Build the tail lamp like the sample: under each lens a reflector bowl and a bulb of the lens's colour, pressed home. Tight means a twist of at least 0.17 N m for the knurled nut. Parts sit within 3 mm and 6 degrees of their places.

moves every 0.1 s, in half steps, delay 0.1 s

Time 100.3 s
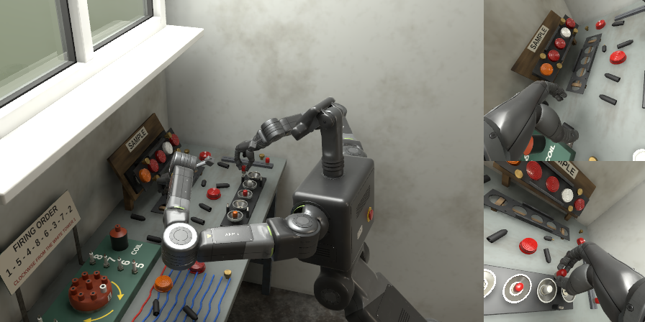C531 R511754668497600503416496555010t515533624i524558625m506559625r490543556l478542551e598713699 L453744599500600500553500415074t515498624i524409625m506409625r490460566l479461560e469712501

R495498412498460502500e470492497
R495500414500462502500t502517495i498492497m500491496e464494497
R493504414500462500500t502515495m500492496
R493510414500460500500
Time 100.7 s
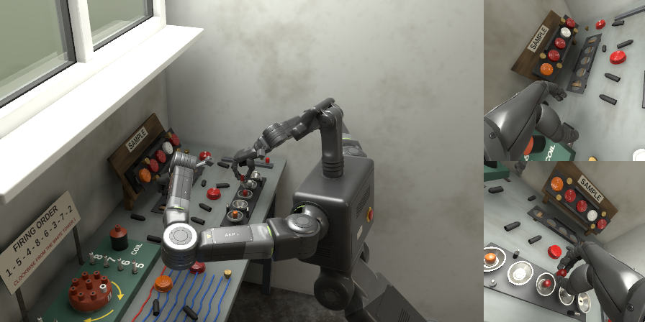C531 R510754650495600501405495530010t515533624i524558625m506559625r490543556l478542551e591711699 L453744599500600500553500415074t515498624i524409625m506409625r490460566l479461560e468713501

R494522426500464502500m500492497
R498540442500470502500
R501548464498478500500
R500540486
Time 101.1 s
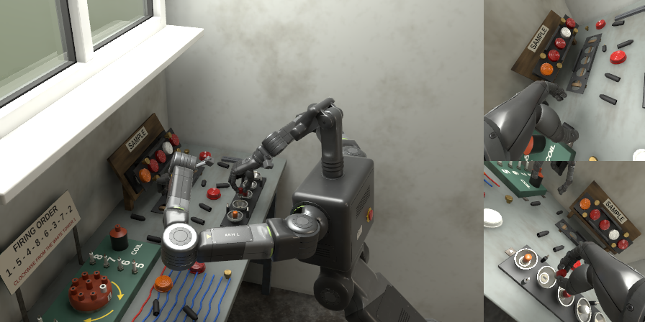C531 R508759635495600501400495505010t515533624i524558625m507559625r490543556l478542551e583714698 L453744599500600500553500415074t515498624i524409625m506409625r490460566l479461560e468713501

R502524498
R502510500500500502500
hold
hold
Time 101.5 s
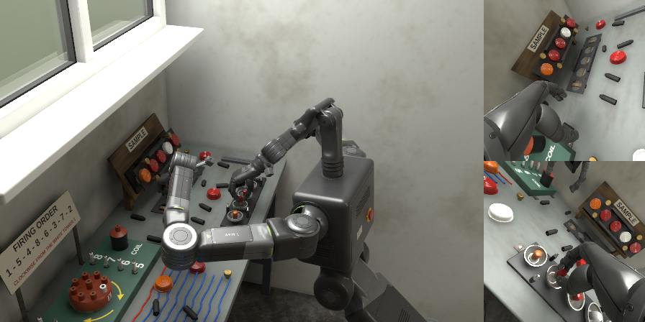C531 R508765633495600500400495500010t515533624i524558625m507559625r490543556l478542551e583717698 L453744599500600500553500415074t515498624i524409625m506409625r490460566l479461560e468713501

hold
hold
hold
R502498502
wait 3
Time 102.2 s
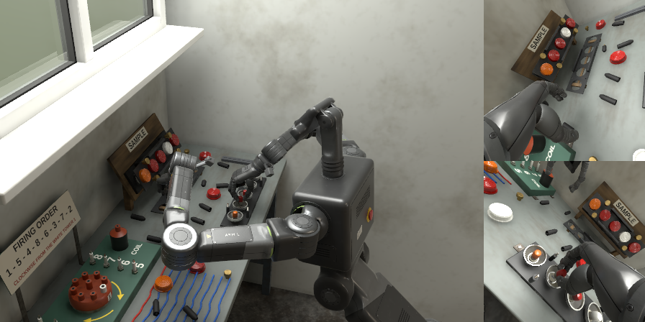C531 R508765634494600500400494500010t515533624i524558625m507559625r490543556l478542551e583717698 L453744599500600500553500415074t515498624i524409625m506409625r490460566l479461560e468713501

R500504498502490500500
R500508498502480500500
R502510498502480498500
R502510498
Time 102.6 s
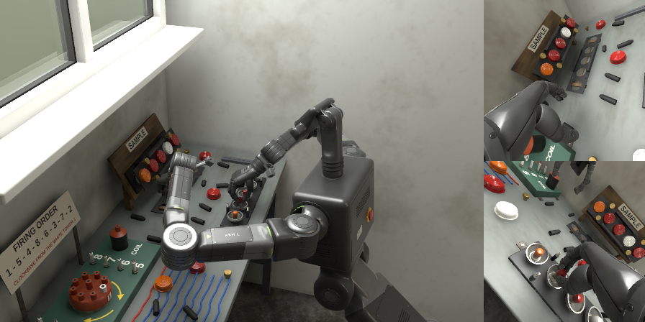C531 R508767634495600500400495492010t515533624i524558625m507559625r490543556l478542551e584718698 L453744599500600500553500415074t515498624i524409625m506409625r490460566l479461560e468713501

R502510498500510500500
R502508500500526500500
R502506498500536500500t502517495m499491496
R502506498500534500500t502519493i498491496m499490495e466502491
